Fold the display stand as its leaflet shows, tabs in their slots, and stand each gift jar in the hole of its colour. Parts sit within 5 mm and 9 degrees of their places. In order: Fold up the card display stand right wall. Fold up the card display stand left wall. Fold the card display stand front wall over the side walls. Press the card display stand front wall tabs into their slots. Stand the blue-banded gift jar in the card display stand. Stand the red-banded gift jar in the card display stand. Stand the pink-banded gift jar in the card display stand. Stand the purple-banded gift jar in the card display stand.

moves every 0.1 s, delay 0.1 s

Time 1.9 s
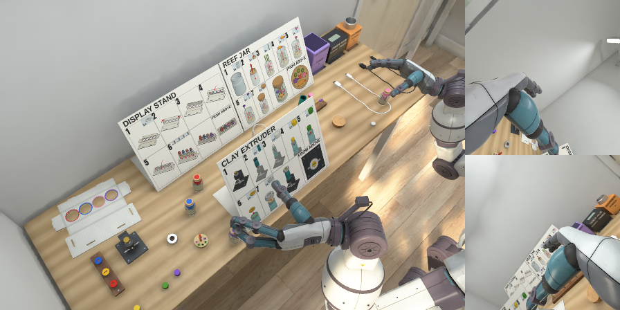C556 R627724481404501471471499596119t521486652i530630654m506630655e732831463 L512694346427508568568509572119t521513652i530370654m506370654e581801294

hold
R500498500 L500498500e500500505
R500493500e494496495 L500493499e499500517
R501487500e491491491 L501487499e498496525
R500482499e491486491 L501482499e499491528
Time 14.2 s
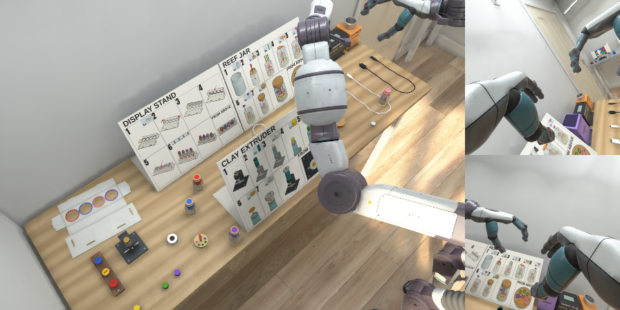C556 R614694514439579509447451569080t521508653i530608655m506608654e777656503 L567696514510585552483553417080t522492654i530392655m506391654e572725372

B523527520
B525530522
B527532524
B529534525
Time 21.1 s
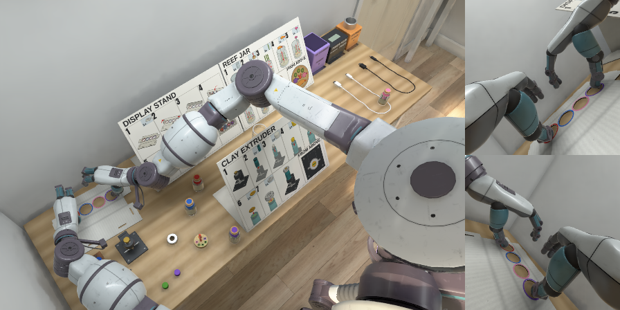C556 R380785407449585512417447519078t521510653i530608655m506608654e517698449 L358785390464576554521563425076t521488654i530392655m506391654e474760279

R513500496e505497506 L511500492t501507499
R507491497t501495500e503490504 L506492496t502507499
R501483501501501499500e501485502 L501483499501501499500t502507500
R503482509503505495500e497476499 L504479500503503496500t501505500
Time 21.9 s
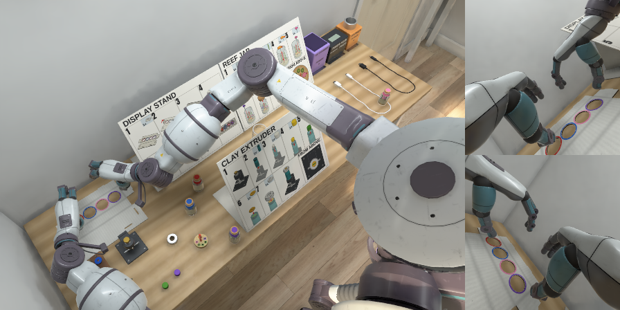C556 R389779414463589525414457527080t522507653i530608655m506608654e517685449 L366775387476575562522566428082t522494653i530392655m506391654e474762271

R512494519508512487500e488478486 L503498500
R508496512506507491500
hold
R501501501501501498500 L500502500
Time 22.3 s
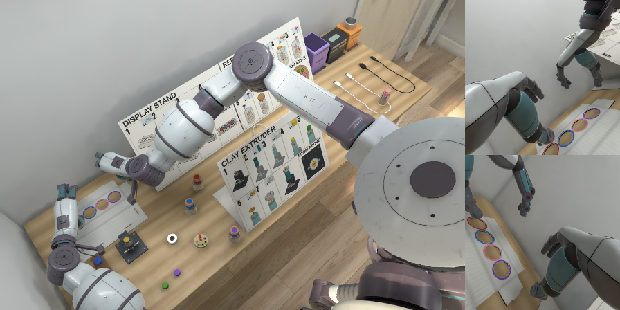C556 R393777420479591536412466534080t522508653i530608655m506608654e514680446 L367774387480574564522567429081t521493653i530392655m506391654e474761272

hold
R500499500
R500502500 L500502500
R500515500 L498514501
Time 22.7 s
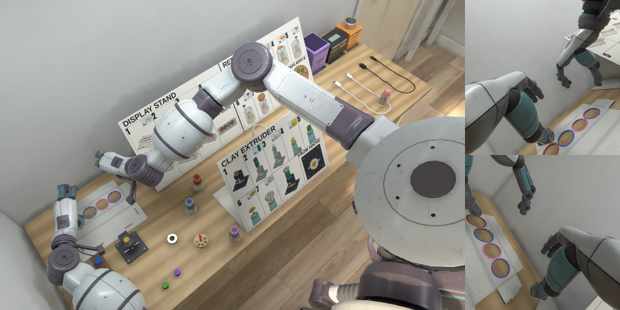C556 R394777420481591537412467535080t522508653i530608655m506608654e513679445 L367774387480574564522567429081t521493653i530392655m506391654e474761272

R500529499 L497527502e501502508
R500529499 L497529502
R499518500 L497520501
R500506500e501510501 L499508500
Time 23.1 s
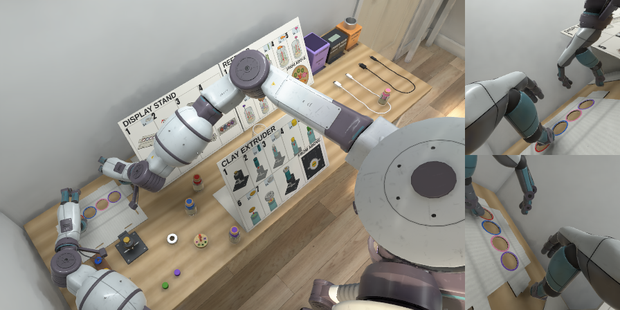C556 R393787420482591537412468535080t522508653i530608655m506608654e512686444 L366784387481574564522567429079t522491653i530392655m506391654e475762275

L502506499
R500502501 Lt499505501
Lt500507501
R498502499 L499505501t501508500
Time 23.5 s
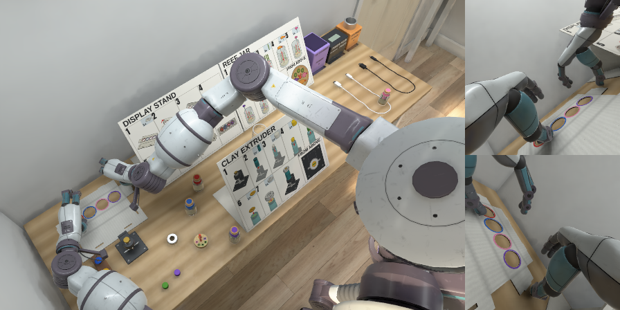C556 R394788420481591537412468535080t521508653i530608655m506608654e512688445 L367784387480574564522567429075t521487653i530392655m506391654e475762275

R495503497 L499508501t501509500
R491503494 L499510502t501510499
R489503493 Lt500511499
R490502494 Lt500512499
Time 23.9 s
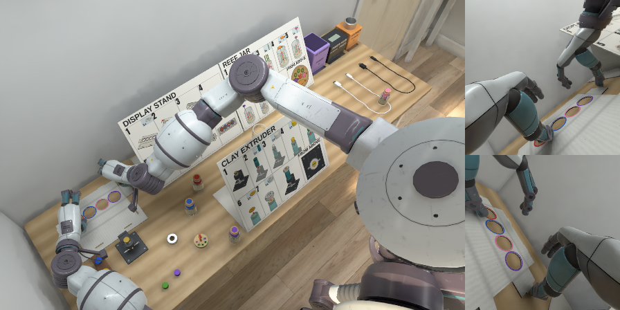C556 R392788419481591537412468535080t520508653i530608655m506608654e511689443 L366784387480574564522567429075t521487654i530392655m506391654e475761276

R493500496 L500510502t500514500
R495498498t505501500 Lt500515500
R496495498t507502500 L500510502t500515500
R496493498t508502500 Lt501516499
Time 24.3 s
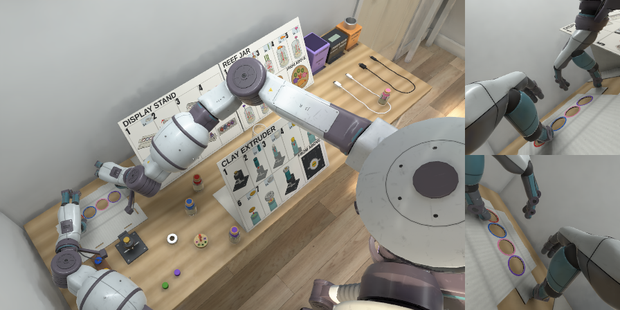C556 R390788417482591538412468534082t517506653i530608655m506608654e510689441 L366784387480575564522566429075t521487653i530392655m506391654e475761276

R496490498t509503500e500491500 Lt501517499
R495488497t510504501e499490499 Lt501517498
R493487495e497492497 Lt501518498
R490489493t510505501e496494495 Lt501519498
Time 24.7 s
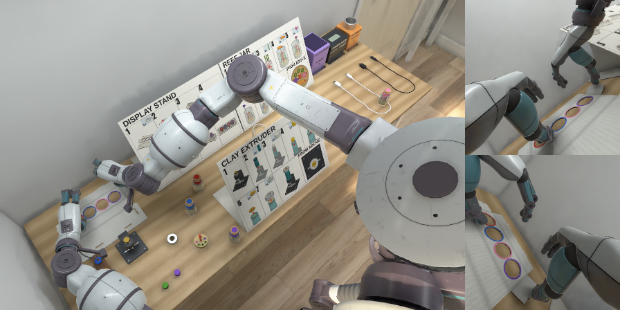C556 R390783417481591538412468534082t518505653i530608655m506608654e510686441 L366784387480575563522566429077t521489653i530392655m506391654e474761276

R486491490t510505501e493496491
R484495488t511505501e490501488 Lt502519499
R483502488t511506501e489504486
R484509488t511505501e489508486 Lt502518498
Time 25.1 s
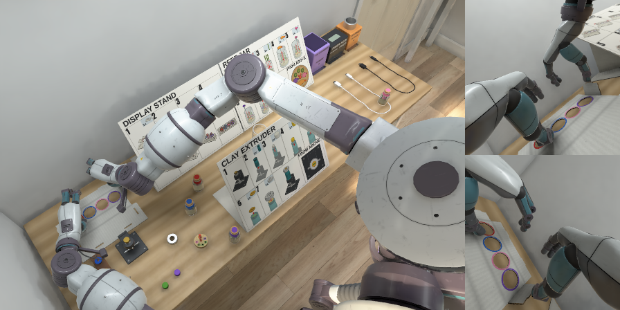C556 R386779414482591538412468534081t519507653i530608655m506608654e507684439 L366784387480574564522567429078t520490653i530392655m506391654e475761276

R485512491e491509487
R487514493t502500500e492510488 Lt502519498
R490514495t500499500 Lt502518498
R494517496t498499499 Lt502517498
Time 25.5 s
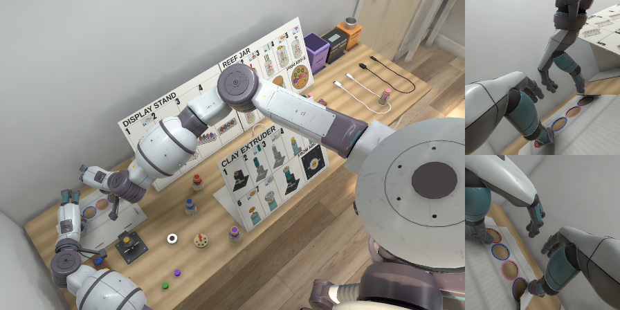C556 R380783409482591537412468535077t528511654i530608655m506608654e502689432 L366784387480574564522567429078t522490653i530392655m506391654e474761276

R496511498500500501500t497498499 Lt502516498
R498506501t498497500 Lt502516498
Rt498497500 Lt502515498
Rt498497500 Lt503514498
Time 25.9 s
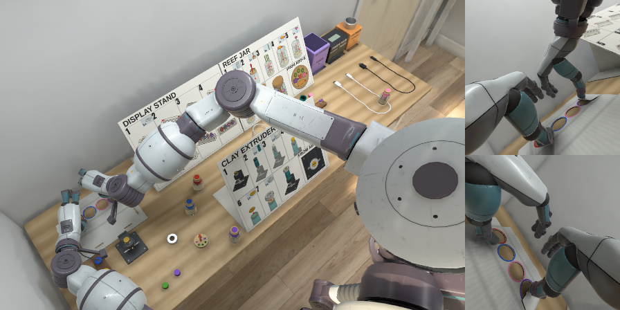C556 R379786408481591537412468535077t524511653i530608655m506608654e502691431 L366784387480574564522567429077t522490652i530392655m506391654e475761276

Rt498496500 Lt503514498
Rt498495500 Lt503515498
Rt498495500
R500504503t497495500 Lt503515499
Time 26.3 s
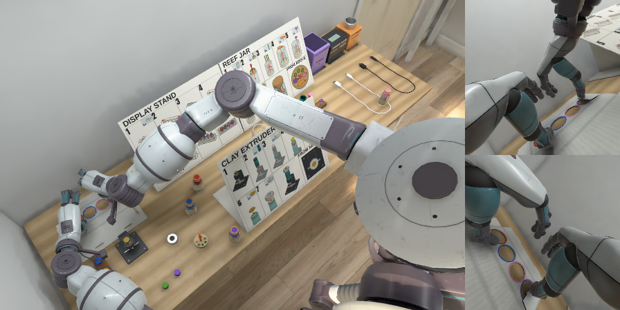C556 R379786408481591537412468535077t523510653i530608655m506608654e501691431 L366785387480574564522567429078t522490650i530392655m506391654e475762276

R500499503t497494500
R501492504
R503484506t498496500e505486508
R506479507e507483510
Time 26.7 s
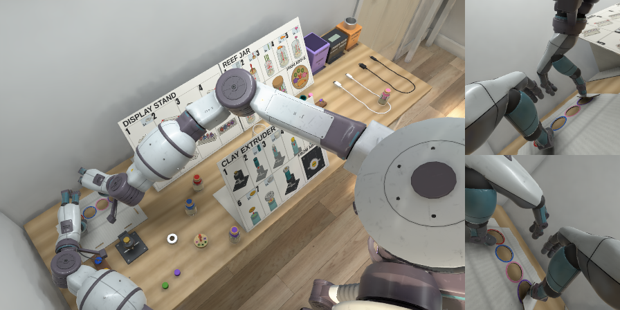C556 R380782409481591537412467535083t520504653i530608655m506608654e503688433 L366785387480574564522567429079t522491650i530392655m506391654e475762276

R508478507t500501500e509483512
R507479507t501503500e509483511
R505488505t502504500e505490507 Lt502514499
hold
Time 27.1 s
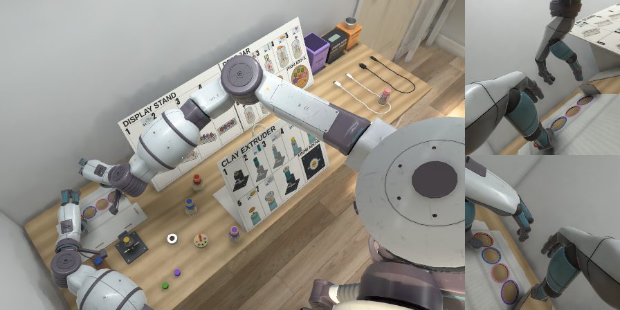C556 R383774412480591537412467535081t521506653i530608655m506608654e506682437 L366785387480574564521567429079t522491650i530392655m506391654e475761276

hold
hold
hold
hold
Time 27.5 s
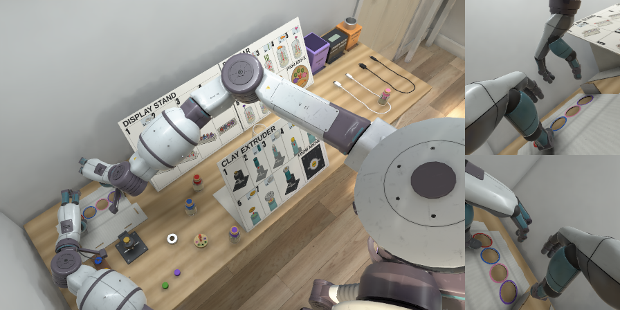C556 R383774412481591537412467535080t521507653i530608655m506608654e506682437 L366785387480574564522567429079t522491650i530392655m506391654e475762276

R499502501
hold
hold
R499502500
hold
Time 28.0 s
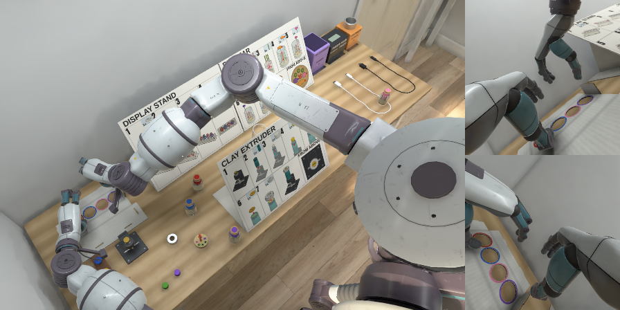C556 R383774412481591537412467535080t521508653i530608655m506608654e506682437 L366785387480574564522567429079t522491650i530392655m506391654e475762276

hold
R499501501 L499488499
L496469499
L490462498498498501500t500505501
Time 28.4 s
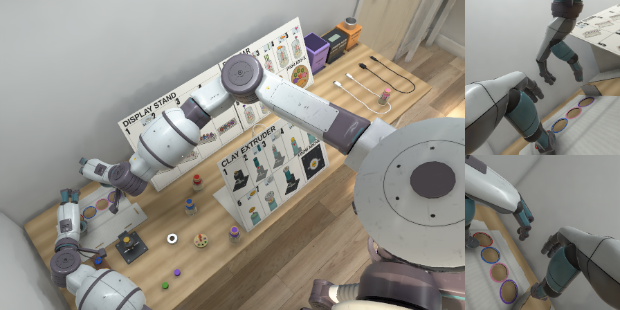C556 R383775412481591537412467535080t521507653i530608655m506608654e506682437 L365779387480574564522567429091t524503649i530392655m506391654e473760274

R500500498499500501500 L485472496494496502500t498491503
R498501492495496503500 L479488493490493503500t498488503
R495502486490492506500 L474500492487492504500
R493503483488490508500 L472506492485491504500t499496501
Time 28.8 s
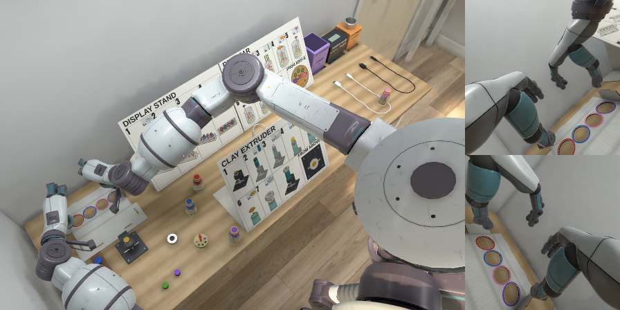C556 R382774409477592532412466533080t522508653i530608655m506608654e507683438 L358772385474580554525560424082t522494652i530392655m506391654e469755273

R494505483488490508500e511512513 L471506493485490504500
R495510485490492506500 L472507493485490505500
R495514487492494505500 L474509493486491505500
R496524490 L482524494490494503500
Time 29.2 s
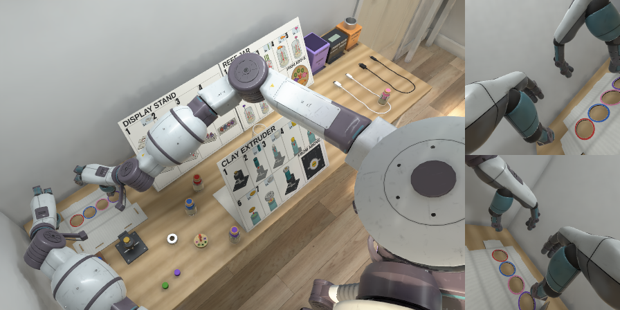C556 R379777401464592514412462527080t522508653i530608655m506608654e511689443 L344775380462588529534542416080t521492653i530392655m506391654e463743276

R497528495e497521495 L491536497495497502500
R498526497e497517495 L498534499
R499519499e498512497 L499520500
R500510499e499507498 L500508500
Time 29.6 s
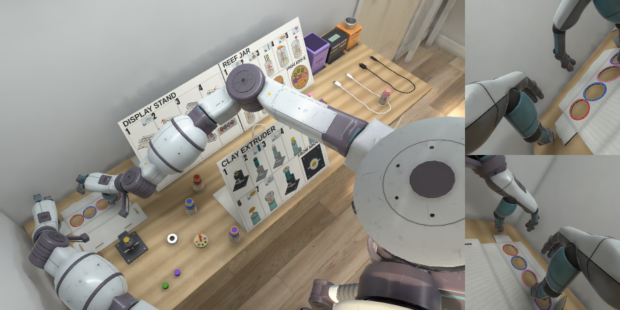C556 R377786400464592512412462527079t521509653i530608655m506608654e510696441 L342787379460588524535539415080t521492653i530392655m506391654e463744280

Re500506499
R499508500500500501500t501497500
Rt501496500
Rt501495501
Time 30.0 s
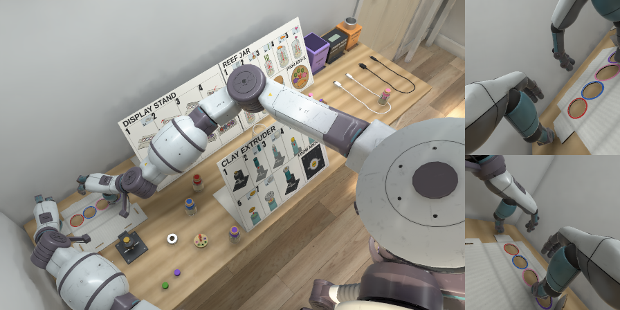C556 R378787400464593511412462527077t521511653i530608655m506608654e510696441 L342787379460588524535539415080t521492653i530392655m506391654e464744280

R499508500
R499511501t501494500 L503503504
R498514501t501493500 L507503507t501501501e501503495
L508502508
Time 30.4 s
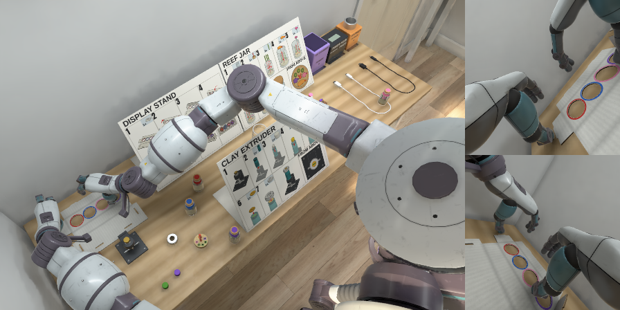C556 R378787400464593511411462528077t521511653i530608655m506608654e510696441 L343787380460588524535539415079t520491653i530392655m506391654e464744280

Rt502492500 L506502507
R499514501t502491500 L504501506t504501500
L502498505t507500500
Rt503490500 L501496504t510500500
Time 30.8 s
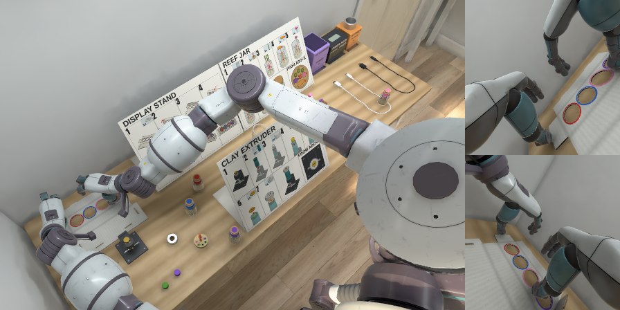C556 R378787400465593511411463527077t520511653i530608655m506608654e510696441 L346787381459588524534539415081t515493653i530392655m506391654e464746278

Rt504489500 L500494503t511499500
L500492504t512499501
Rt504488500 L502490505t513499501
Rt504488499 L505489507t513498501
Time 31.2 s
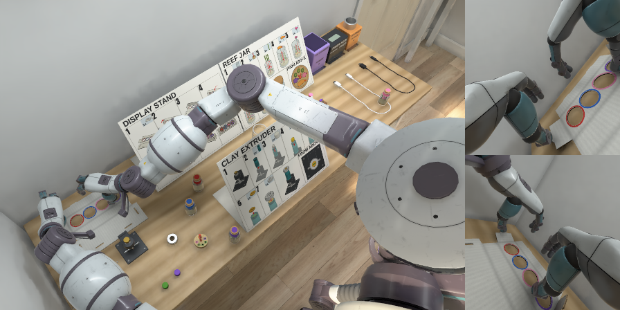C556 R378787400465593511411463527077t521510653i530608655m506608654e510696441 L346783382459588524534539415082t517494653i530392655m506391654e464745277

Rt504488499 L507489509t514498500
Rt504487499 L510492512t514498500
L512497513
Rt503486500 L513505514t512498501
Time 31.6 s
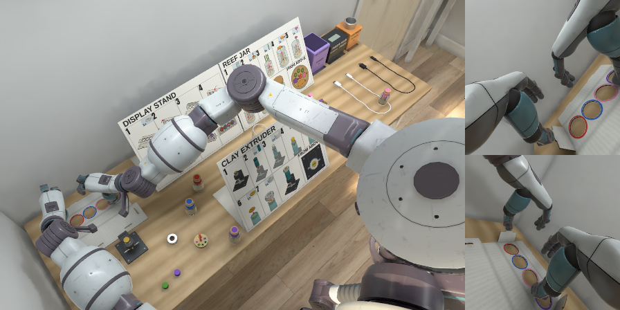C556 R378787400465593511411463527078t522510653i530608655m506608654e510696441 L350778385459588524534539414080t525492653i530392655m506391654e464745276

L511509513
Rt503485499 L510511511t502500500
L508513509t499500500
Rt503485499 L506516507t498500500
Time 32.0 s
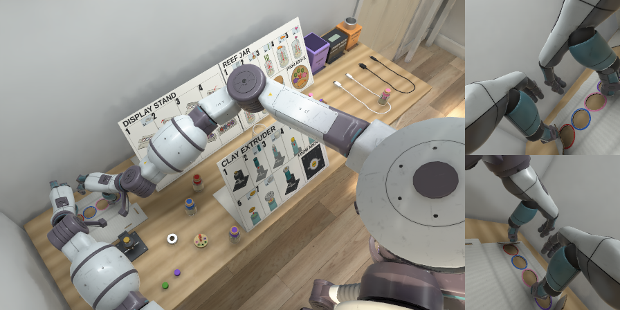C556 R378786400465593511411463528078t522509653i530608655m506608654e510696441 L355781389459588524535539415079t530491653i530392655m506391654e466748276

L504517506t496500500
L501513503t496500500
Rt502485499 Lt497501500
Lt498501500
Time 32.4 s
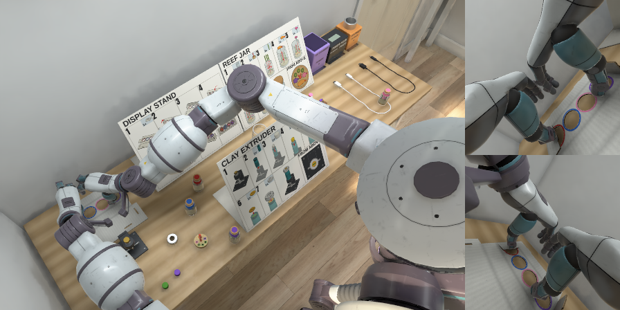C556 R378786400464593511411463528078t522509653i530608655m506608654e510696441 L357785391460588524535539415079t524491653i530392655m506391654e467751277

Lt497502500
hold
Rt502484498
Lt497503500
L496505499
Rt503486499 L496499499
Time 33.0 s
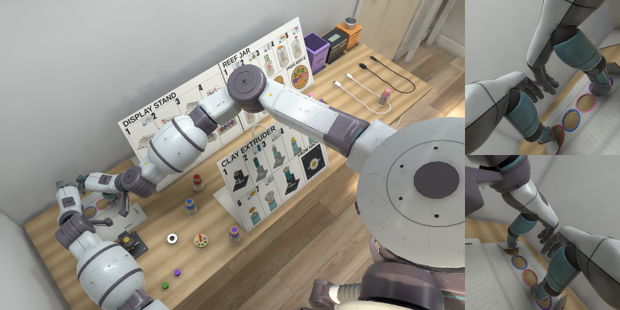C556 R378787400464593511411463528079t522509652i530608655m506608654e510696441 L357785391460588524536539415079t523491653i530392655m506391654e467751278

R500512500t503487499 L495493498
R501503500t503488499 L493485497
R502491502t503489499e504493505 L492481495
R503472506t502492499e507481510 L491477493
